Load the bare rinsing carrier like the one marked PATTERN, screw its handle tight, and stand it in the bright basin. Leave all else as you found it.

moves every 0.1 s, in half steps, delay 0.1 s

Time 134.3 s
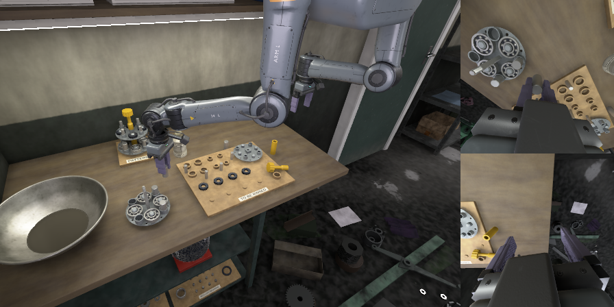C536 R590630526500600500576500565094e632565459 L446647420501600500528499596022e531567399

L422498432
L423500433499498501500
L429502438499498501500
L448508453
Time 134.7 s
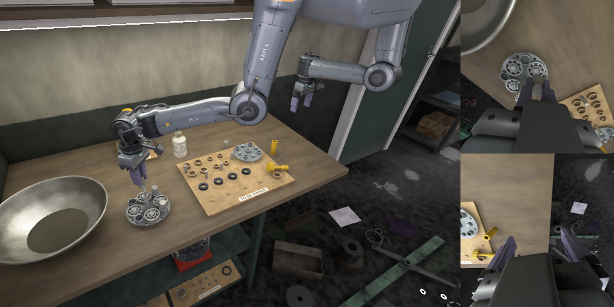C536 R590630526500600500576500565094e632565459 L429647404501600500526500597022e517567399

L467516471500498500500
L485530486
L496536496
L500524500
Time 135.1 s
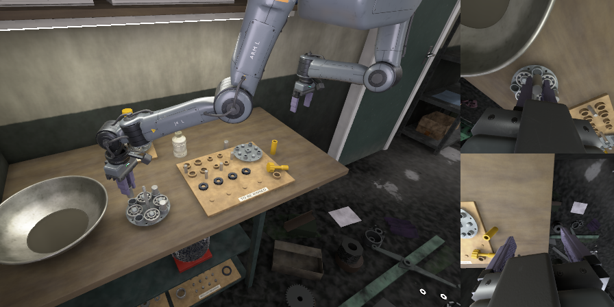C536 R590630526500600500576500565094e632565459 L423653399501600500525500597022e507565398

L500506500
hold
hold
hold
hold
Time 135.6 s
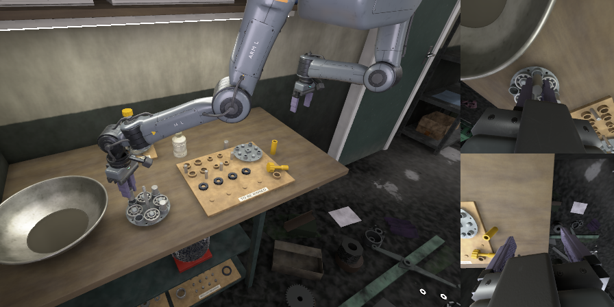C536 R590630526500600500576500565094e632565459 L423655399501600500525500597022e506565398

L499508501499500501500
L499516501
L500518500
L500518500
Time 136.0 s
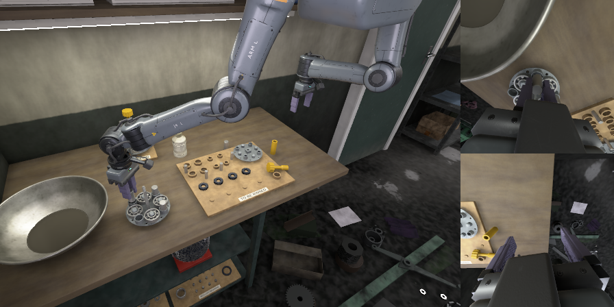C536 R590630526500600500576500565094e632565459 L423657399500600499525500597022e505565398

L500518500
L500516500
L499514499
L499510499
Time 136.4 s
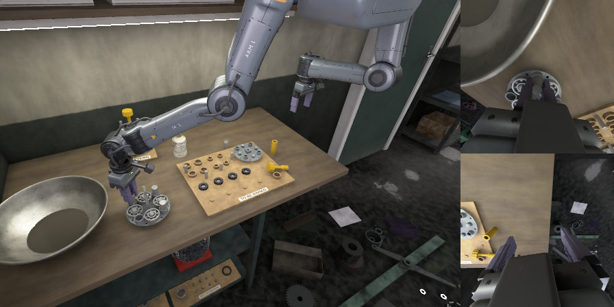C536 R590630526500600500576500565094e632565459 L423661399500600499525501597022e503564398

L499504501
hold
L500500500
hold
hold
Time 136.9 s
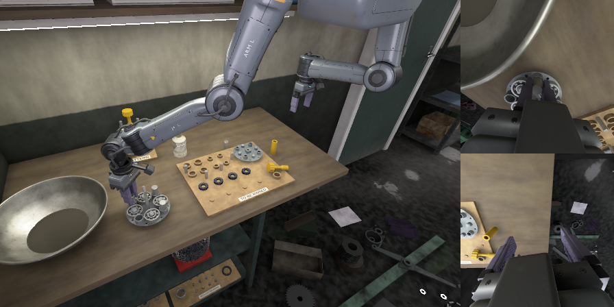C536 R590630526500600500576500565094e632565459 L423662399500600499525500597022e502564398

hold
L500500500500500500510
hold
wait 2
L501490501
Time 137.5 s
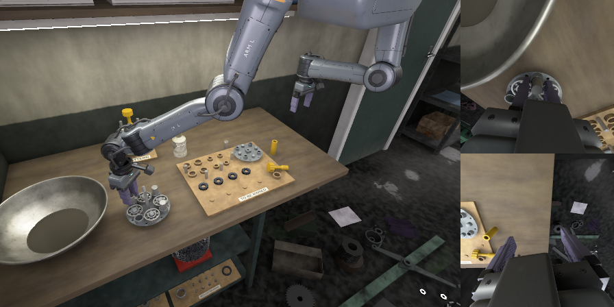C536 R590630526500600500576500565094e632565459 L422662399500600499525500597032e502564398

L501472501
L504464507
L516470518500504500500
L534480537500508500507
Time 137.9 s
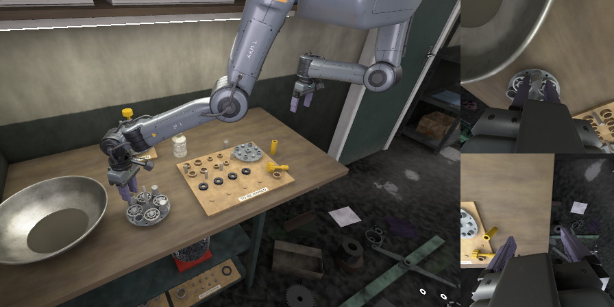C536 R590631526500600500576500565094e632565459 L423657399500600499525501597032e505565398

L551486559500512500500
L563490573500514500500
L567494577500514500500
L566498579500514500500
